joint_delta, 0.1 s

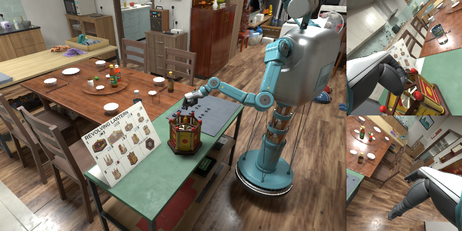R joints 121 21 -60 83 77 -115 57, 460 -109 691, 0 0 -100, 100 0 0, 96, tips 15 -12 123, 21 106 124, 4 106 125. L joints -25 35 45 109 12 -64 43, 284 674 227, 13 22 -97, -47 -84 -26, 0, tips 21 -44 80, 17 -47 124, 6 -43 74. Torso joints 404. Base. Camera -549 1433 927, 65 -51 -55, -62 -79 0

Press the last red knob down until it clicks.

R502499500497500500498500 L462452511567479486514500t500500500i499498501m500500500 T498 B500500500
